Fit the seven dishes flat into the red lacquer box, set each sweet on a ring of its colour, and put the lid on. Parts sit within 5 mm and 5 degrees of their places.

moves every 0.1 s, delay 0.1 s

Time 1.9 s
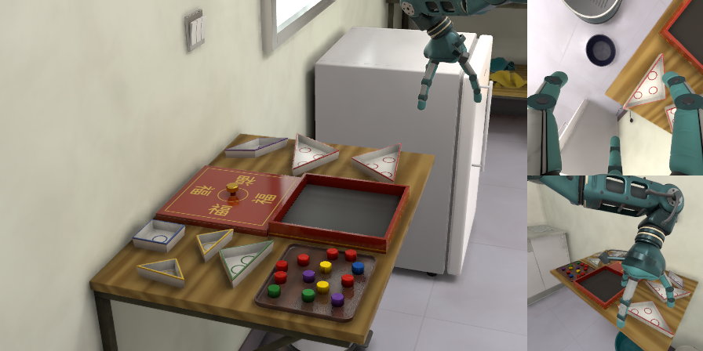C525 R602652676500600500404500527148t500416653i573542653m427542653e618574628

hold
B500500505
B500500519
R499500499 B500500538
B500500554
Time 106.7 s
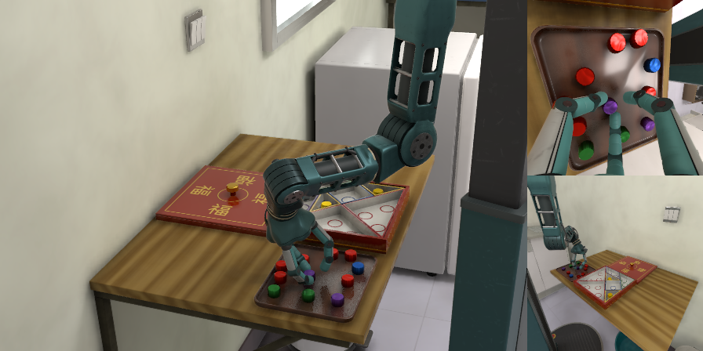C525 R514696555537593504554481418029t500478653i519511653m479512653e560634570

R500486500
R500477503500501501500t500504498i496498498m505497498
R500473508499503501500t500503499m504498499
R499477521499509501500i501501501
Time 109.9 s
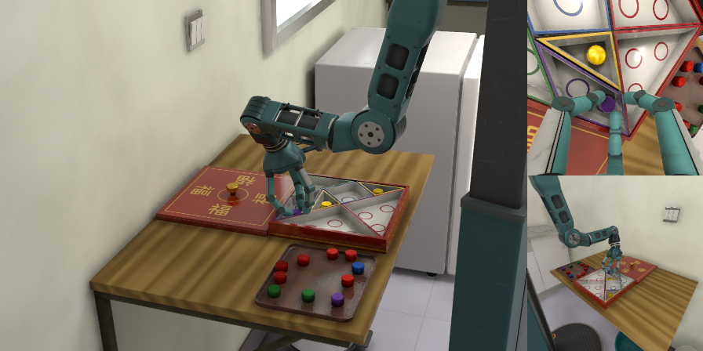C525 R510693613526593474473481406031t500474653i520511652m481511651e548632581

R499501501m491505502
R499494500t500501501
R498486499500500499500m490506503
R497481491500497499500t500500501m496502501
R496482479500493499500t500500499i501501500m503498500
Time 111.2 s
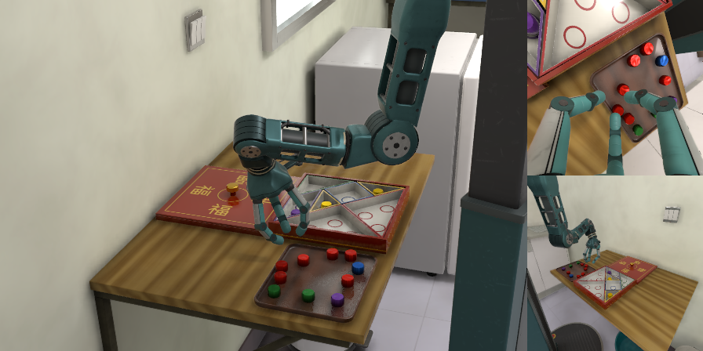C525 R503686572532594490519483403035t500474652i522512652m477513653e552634570

R489506440498481499500
R490511450499484497500
R493516467500490497500
R496517483500495497500
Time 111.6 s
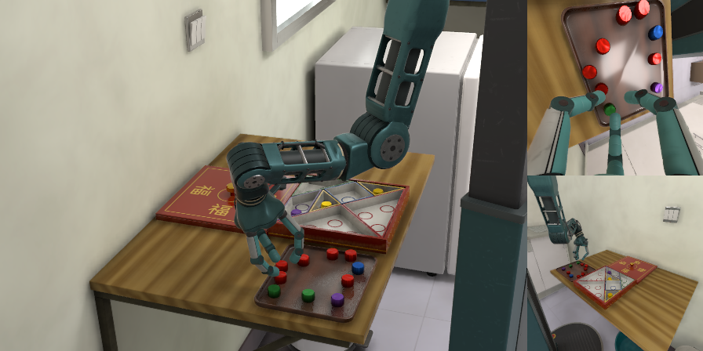C525 R498688548535594499544482412035t500474652i522512652m477513653e545632562

R499512495
hold
hold
hold
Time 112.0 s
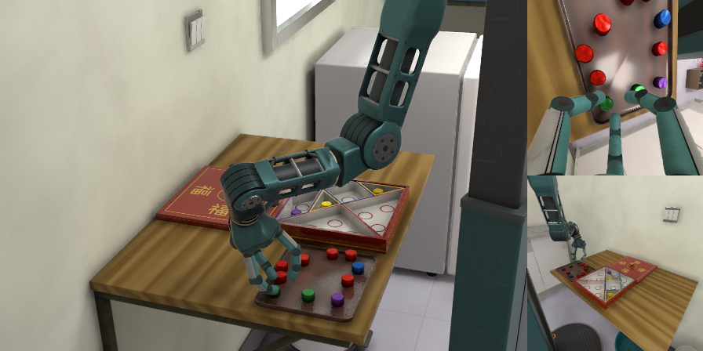C525 R498693543538593501547481414035t500474652i522512652m477513653e542630559

R499508500500501500500t500498500i503502500m499501500
R498514500
R499511500
hold
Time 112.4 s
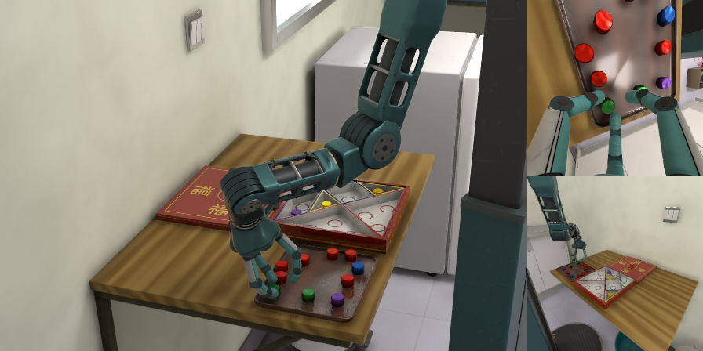C525 R497695543538593500546481414038t500473652i523513652m477513653e541630559

hold
hold
R500500500t500505500i496498500m505497500
hold
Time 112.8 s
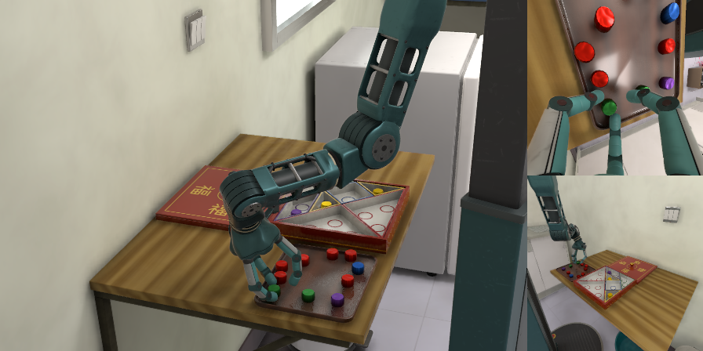C525 R497696543538593500546481413039t500472652i524514652m476514653e541630559

Rt500505500
Rt500503500i496498500
Rt500503499i497498499m504498498
Rt500506497i494496497m508495496
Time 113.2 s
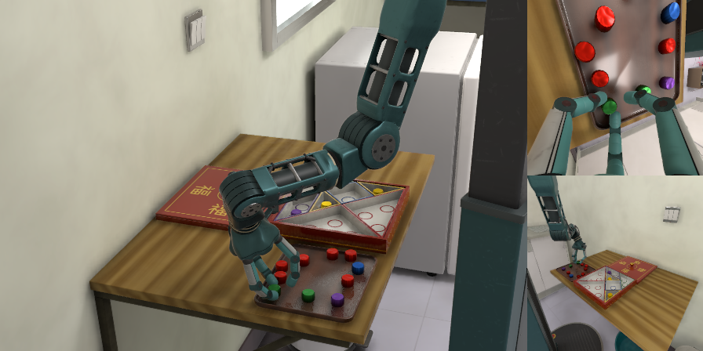C525 R497696543538593500546481413029t500477653i520512652m480511653e541630559

R500495500500500501500i494497497m509495496
R500486500500500502500t500506498i495497498m509495497
R501477503499500503500t500506498
R503472508499502503500
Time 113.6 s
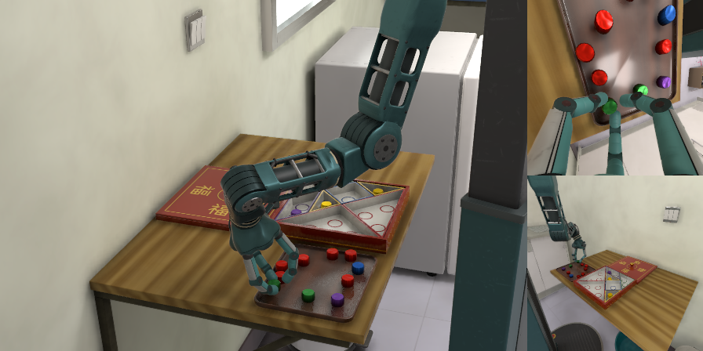C525 R497693543536593500547482414022t500478652i514508649m482510652e542630560

R506477521499504502500
R509488537500507500500
R513497553500511499500
R515500562501513498500
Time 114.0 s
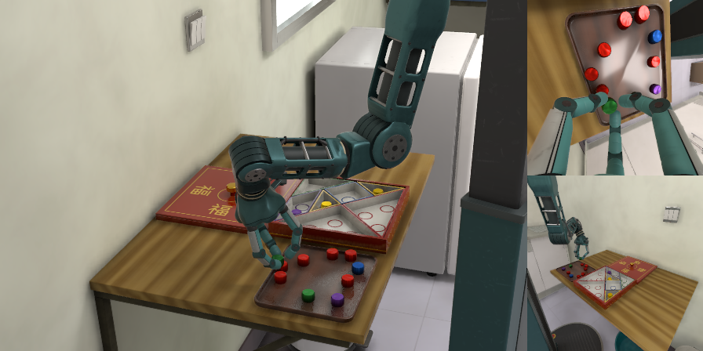C525 R500685554534594496541482410022t500478652i513508649m482510652e548632564

R516500567501513497500
R516500568501513497500
R516500567501513498500
R516500567501513499500
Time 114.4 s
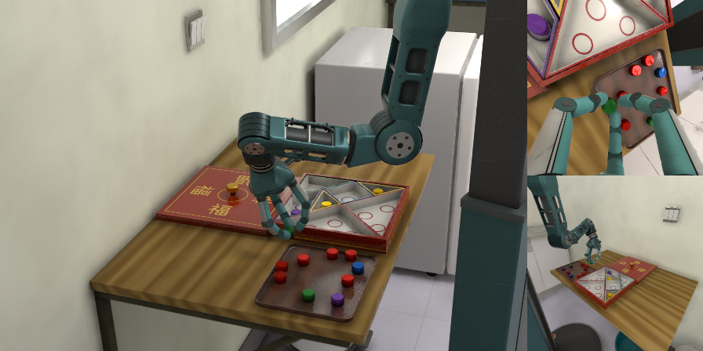C525 R506685581535593489522481404022t500478652i513508649m482510652e555634571

R516500568501513499500
R517500568501513499500
R516500568501513500500
R516500568501513500500
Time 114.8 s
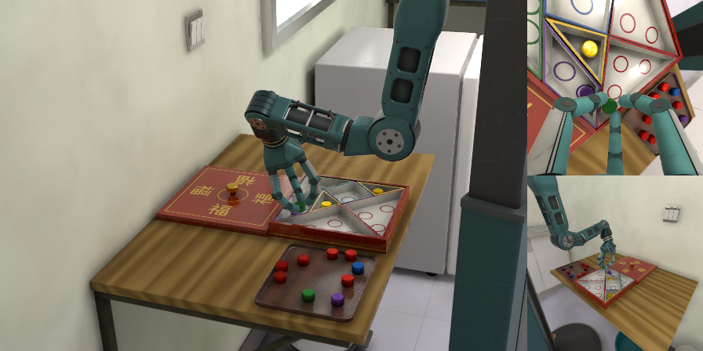C525 R513685609534592482503480402022t500478652i513508649m482510652e555634576

R516500567501513500500m506496497
R515500564502512500500
R512503553502510499500
R508508536501507499500
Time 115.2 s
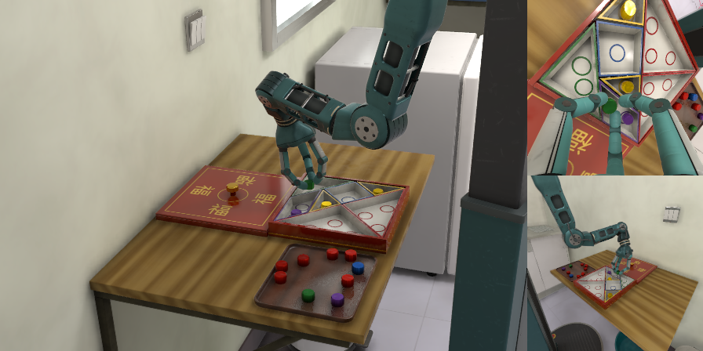C525 R519685635530593477485481403022t500478652i513508649m482510652e549632585

R504513520501504500500
R501518508
R499517501
R499511499
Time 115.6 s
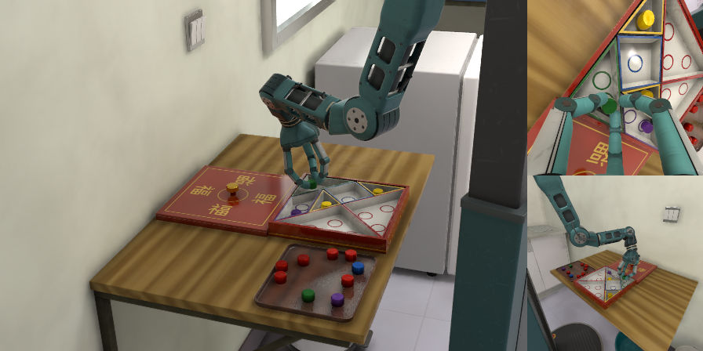C525 R521691642529593476480481404022t500478652i513508649m482510652e546630592

R499505500
hold
R500500500
hold
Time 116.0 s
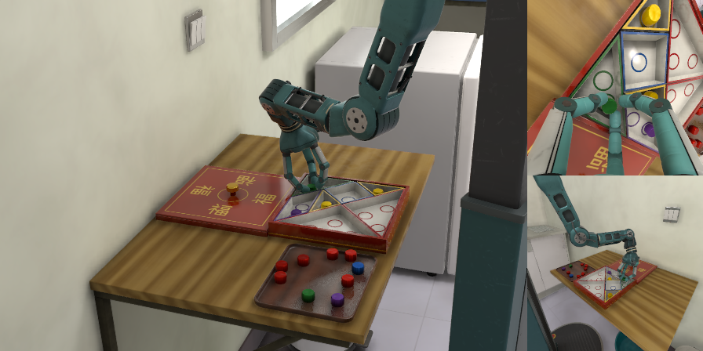C525 R521693642529593476480481404022t500478652i513508649m482510652e546630592

Rm507495497
Rt500503499m504498498
R501502499t500501500m501500500
Rt500499500i501501500m499501500
Rt500498500i502501500m498501500
R500502500t500498499i503502500m498501500
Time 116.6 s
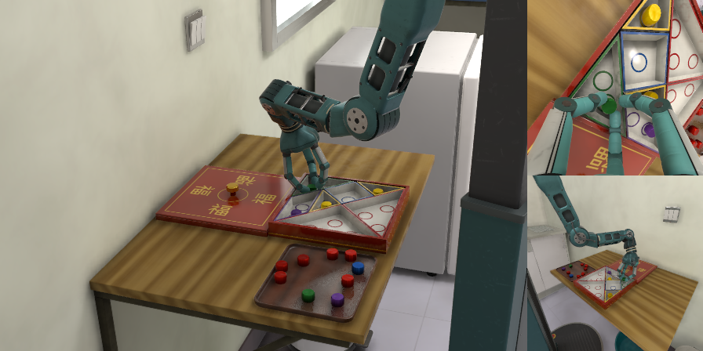C525 R521693642529593476480481404023t500477653i513508649m482511652e547630591

Ri502501500m498501500
hold
Rm497502501
Rm496502501
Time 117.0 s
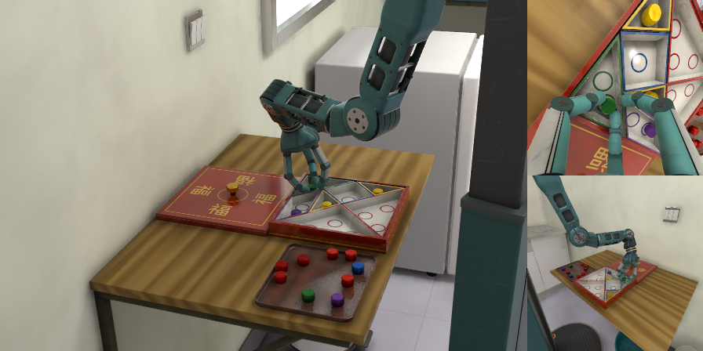C525 R521693642528593476480481404026t500475652i516509649m482511652e547630592

hold
Rm496503501
Rm495503501
Rt500499500i502501500m494504501
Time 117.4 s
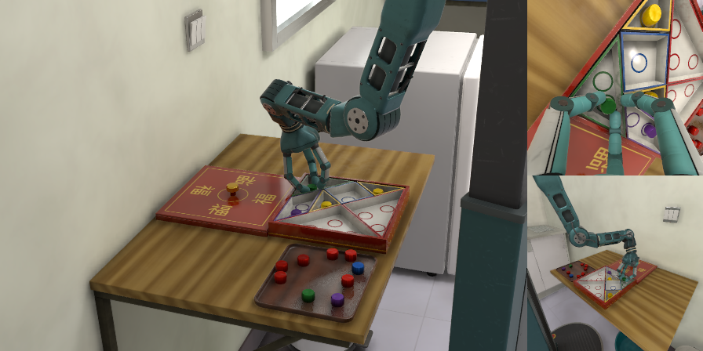C525 R521693642528593476481481404027t500475652i516509649m481511652e547630591

Rm493504501
hold
Rm492504502
hold
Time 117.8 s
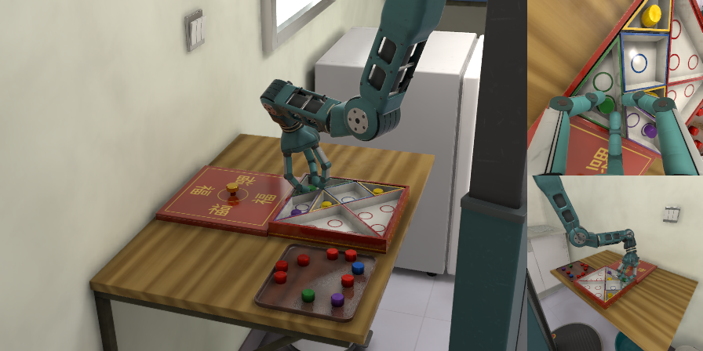C525 R521693642528593476480481404030t500474652i517510649m480512651e547630591

Rm492505502
Rm492505502
R499496499m492505503
R498488499m491505503
R498482494500498499500
R498481484500495499500i502501501m502499499
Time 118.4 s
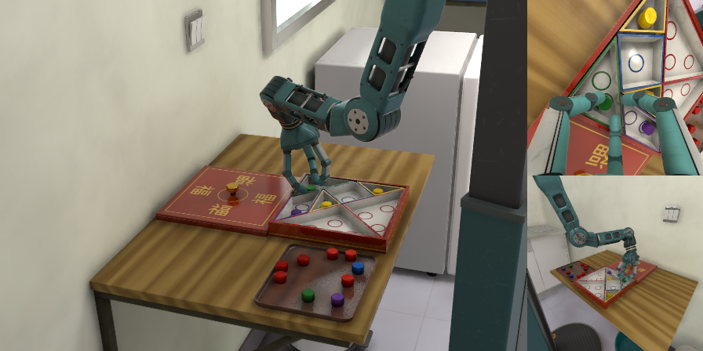C525 R521690642529593476481481404036t500474652i517510649m472516654e547630591

R498486467500491500500i504502502m504497498
R497493449500487500500t500499501i505503503
R496499437500484500500m503498499
R494501432499482500500
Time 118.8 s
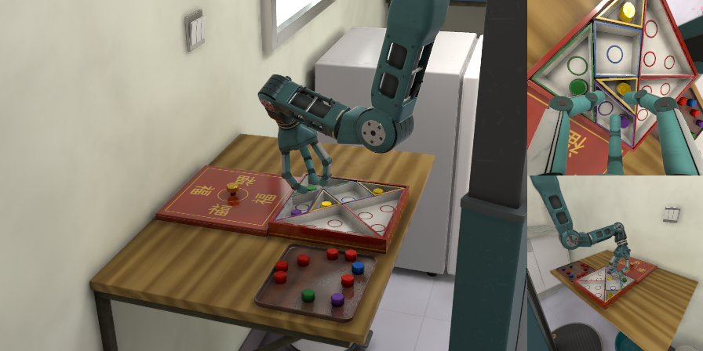C525 R520685626532593481495482402037t500473652i521512651m475514652e552633583

R494501430499481500500
R494501430499481500500i501501500
R495501430499482500500
R495500430499482500500
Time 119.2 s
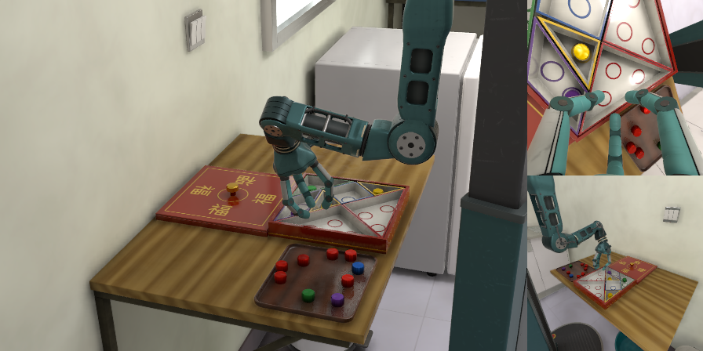C525 R518686598536593491522483404037t500473653i523513652m477514652e564634573

R494500430498482500500
R494501429498482500500
R494501429498482500500
R494501429498482501500
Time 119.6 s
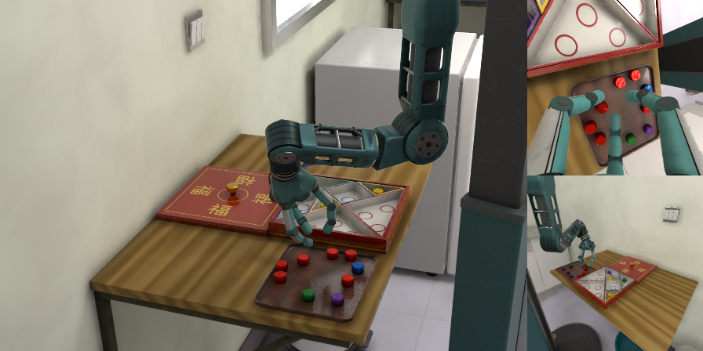C525 R516686570537593501546483413037t500473653i523513652m477513652e566634572

R494503433498483501500
R495507440499485500500
R496513455499489499500
R496518473499494499500
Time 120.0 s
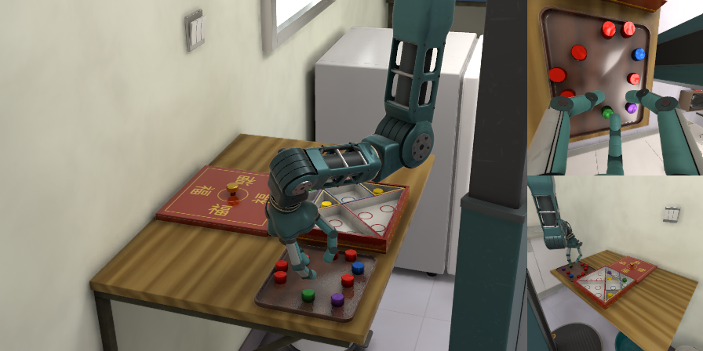C525 R514687544535593509565483426037t500473653i523513652m477513652e559634567

R498516488499498499500
hold
R499502499499500500500
hold
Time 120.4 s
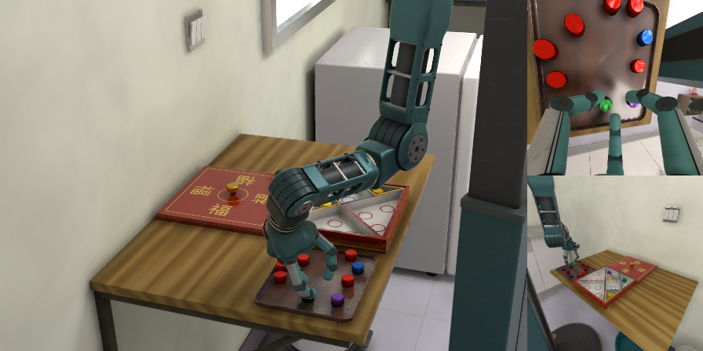C525 R514692539536593510568481429037t500473653i523513652m477513652e555633564

R500500500
R500504500i501501500m499500500
R499511500
R498513500
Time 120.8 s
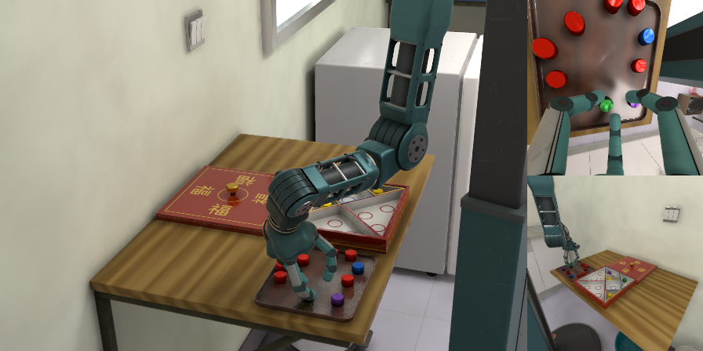C525 R514694539536593510568481429038t500473653i524514652m476514652e555633564

hold
hold
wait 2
Rt500506499i496498500m504498500
hold
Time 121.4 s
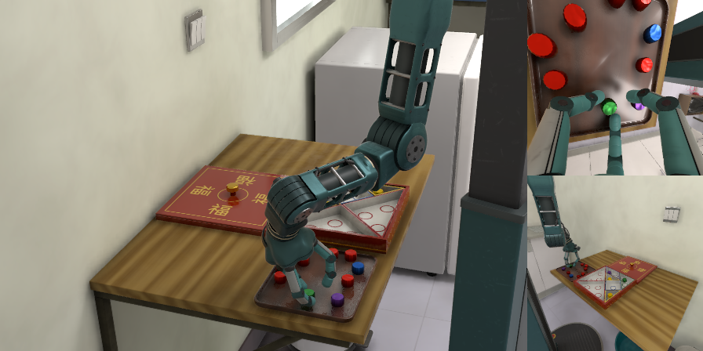C525 R513696539536593510568481429039t500473653i524514652m476514652e555633563

Rt500505500
Rt500499500m501499500
Rt500502499i496498498m504498498
Rt500506498i493496497m508495497
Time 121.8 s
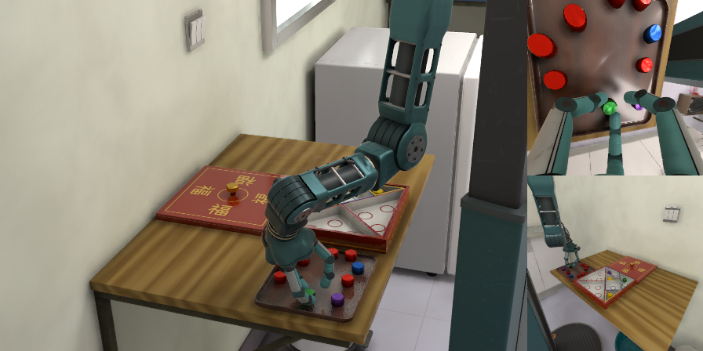C525 R513696539536593510568481429031t500478652i521512652m479512652e555633563

R500495500500500501500t500507498i493496497m508495497
R501485500499500502500
R501476504498502504500t500506498i497498499
R502472510497504504500m507496497
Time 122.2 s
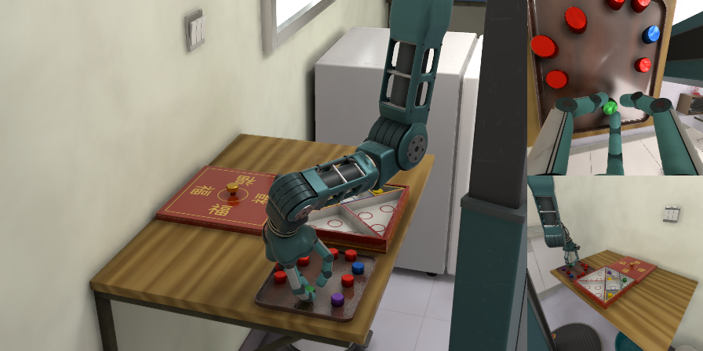C525 R513694539535593509568482429023t500479652i514508649m481511652e555634564

R504477524497512504500
R507488543497522505500
R509497559498530504500
R510500568500534502500
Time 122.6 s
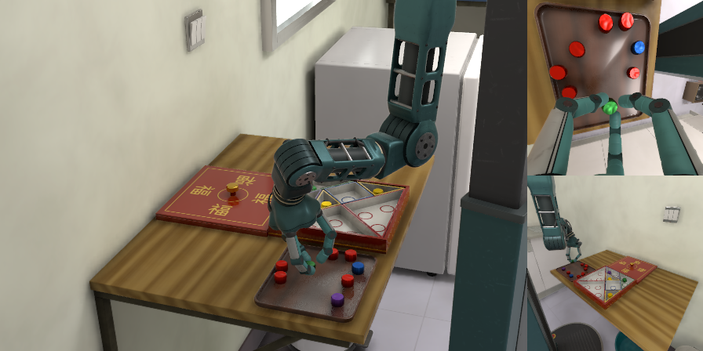C525 R514685549529596500556483419021t500480652i513507649m481511652e562634570

R510500571501536500500
R510501571501537498500
R510501571501537497500
R510501572501536497500
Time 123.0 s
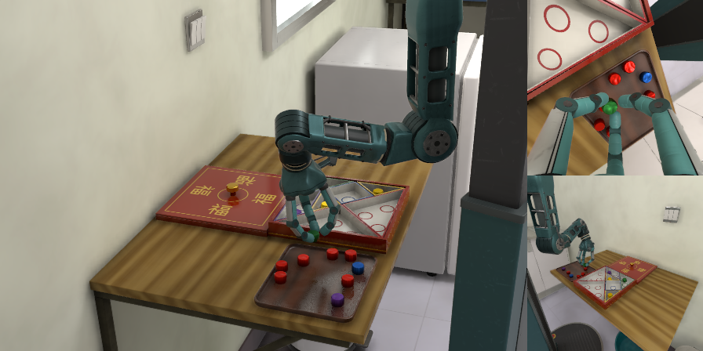C525 R518685577524596485510482402021t500480652i513507649m481511652e571634573

R510500572501536498500
R511500573501537498500
R511500573501537499500
R511500573502537500500
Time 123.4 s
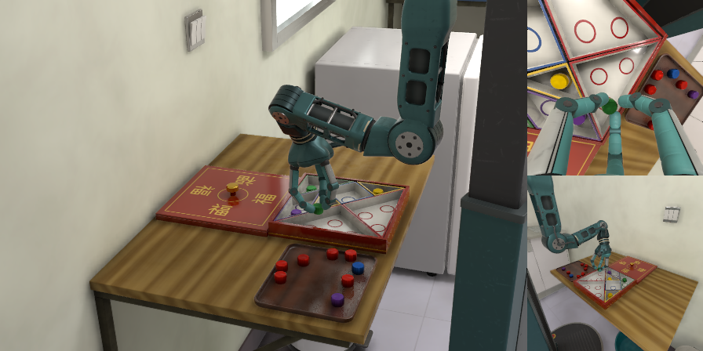C525 R522685605516595473459481411021t500480652i513507649m481511652e563634573

R511500571502536501500
R510500569502534501500
R508502557500529500500
R506506541499520499500
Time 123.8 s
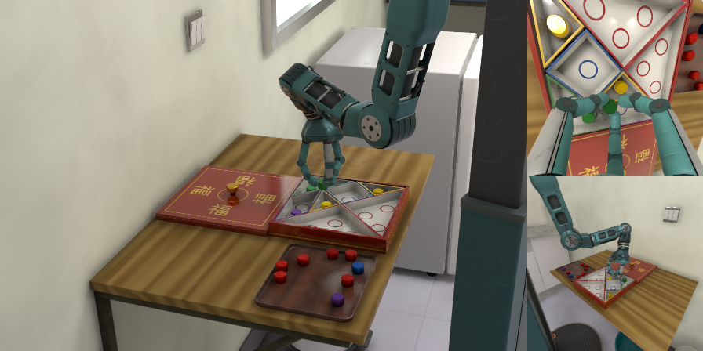C525 R526685634500595469421481442021t500480652i513507649m481511652e553632589

R503513523497511498500
R500519510495504497500
R500517502495501497500
R499511500497500498500
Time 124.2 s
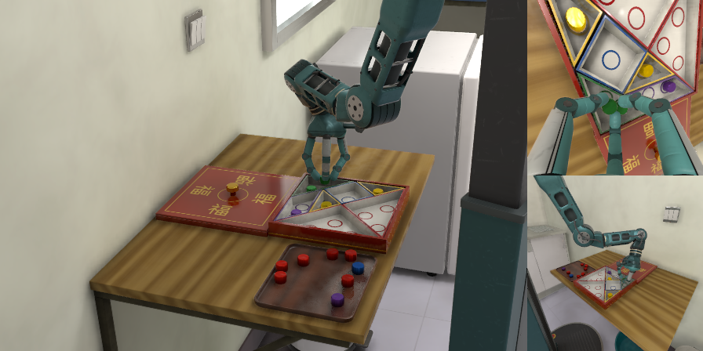C525 R528690645495594465410481460021t500480652i513507649m481511652e548627602

R500505500
hold
hold
hold
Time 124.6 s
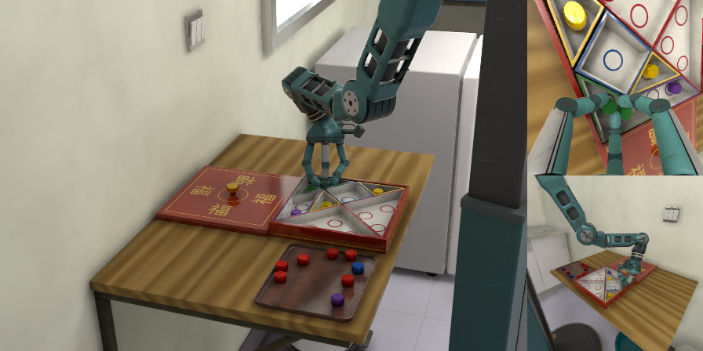C525 R528693645497593462410481461021t500480652i513507649m481511652e547626604

R500502499t500504498m505497498
R500503499t500501499m502499499
Rt500499500m499500500
R500502500t500499500i502501500m499501500
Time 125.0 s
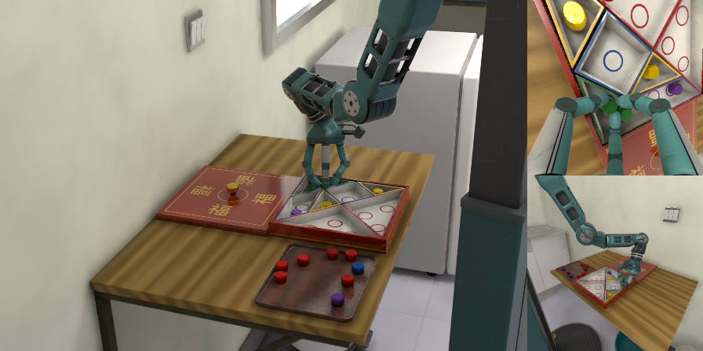C525 R528693645497593462410481461022t500479652i512507649m481511652e547626604

Rt500498500m498501500
Ri503502501
hold
hold
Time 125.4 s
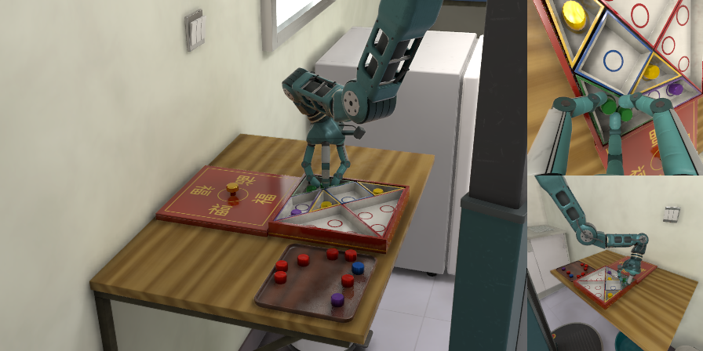C525 R528694645497593462410481461026t500477652i513508648m479512652e547626604

Rt500499500i504502502
hold
R500500500i504502502
hold
Ri503502501
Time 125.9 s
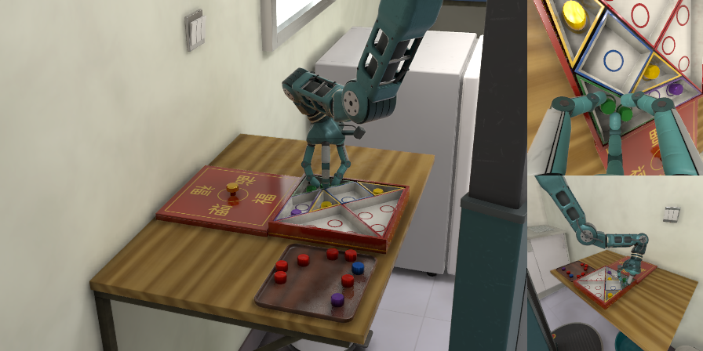C525 R528694645497593462410481461029t500476652i517510649m478513652e547626604

Ri502501501
hold
R499499500i505503502
R500492499501500500500t500499500i505503503
R499484498502499501500i504502502
R498482491504496501500i501500501
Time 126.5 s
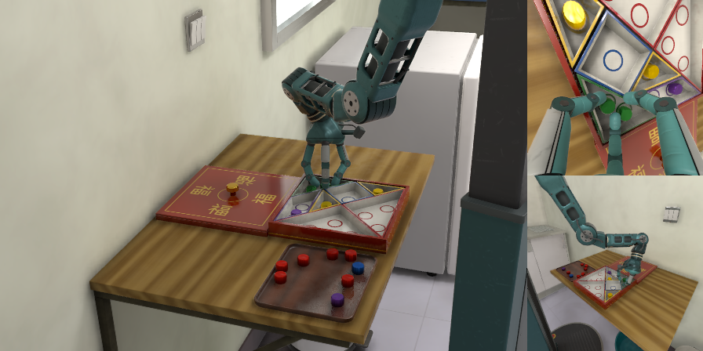C525 R528693645497593463410481461033t500476652i521512651m478513652e547627603

R495485480505490501500
R491492462506482500500
R487497446506474499500
R485500436507469500500
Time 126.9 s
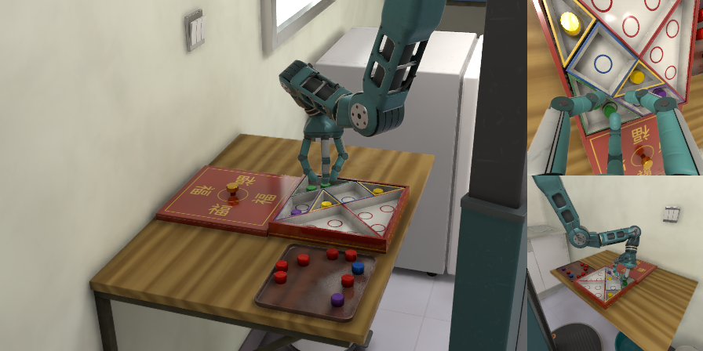C525 R526687638500595469417483447034t500475652i522513652m478513652e550631593

R485501434507468502500
R485501433507468503500
R485500433507467504500
R485500433506467506500
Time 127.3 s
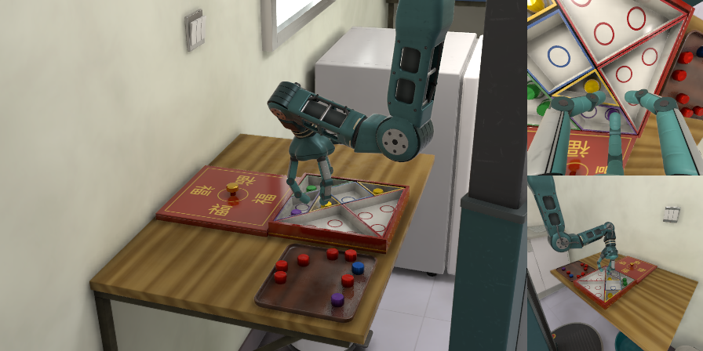C525 R520687611511598483448491415034t500475652i522513652m478513652e562634574

R484501434505467507500
R484501435504468508500
R486503439503470508500
R489512452502477507500
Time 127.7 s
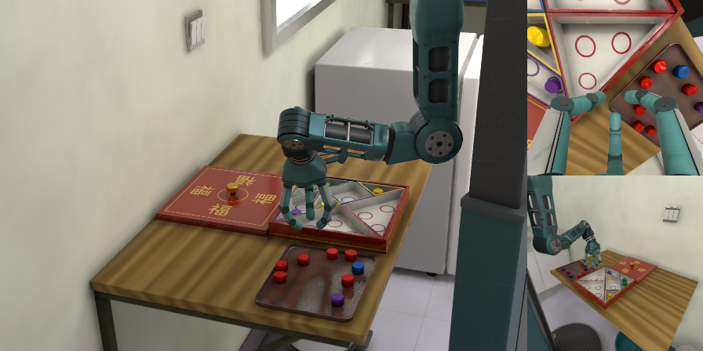C525 R514687584507600497493498400034t500475652i522513652m478513652e575634573

R493521469501485504500
R496525484499493502500
R498523494
R499516499
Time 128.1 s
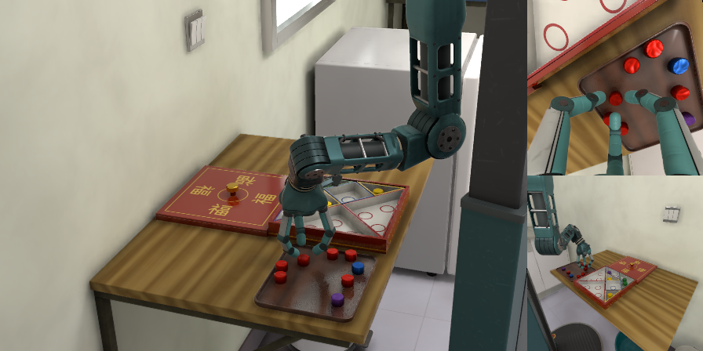C525 R511693570501600501518501402034t500475652i522513652m478513652e575634576

R499508500
hold
hold
R500500500500499500500
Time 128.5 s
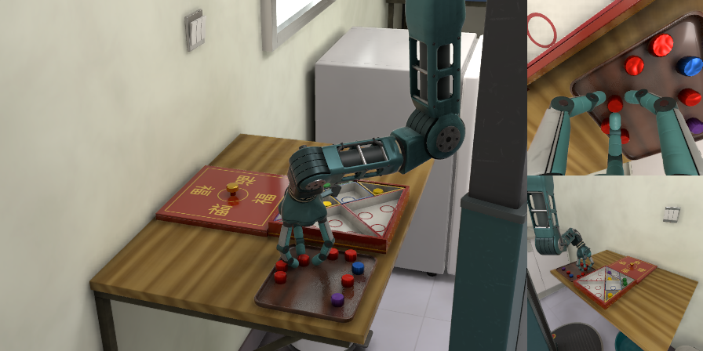C525 R511698570500600500518500402034t500475652i522513652m478513652e575634576

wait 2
Rt500502500i498499500m501499500
Rt500504500i496498500m503498500
Ri496498500
Rt500504501i496497500m503498501
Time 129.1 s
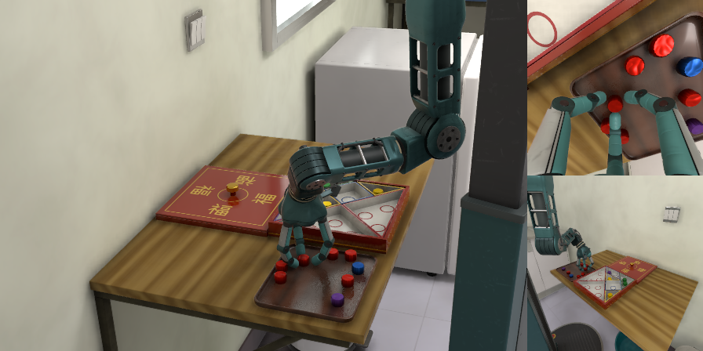C525 R511698570500600500519500402031t500476652i521512652m479512652e575634576

Rt500504501i496497500m503498501
Rt500504500i496497500m504498500
Rt500506500i495497500m505497500
Rt500503498i497498498m504498498
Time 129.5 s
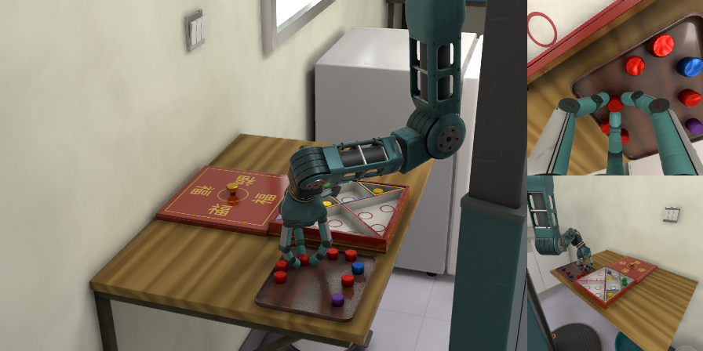C525 R511698570500600500518500402023t500481653i517510653m482510653e575634576

Rt500506497i493496496m508496496
Rt500507496i491495495m509495495
R500499500
R500491500
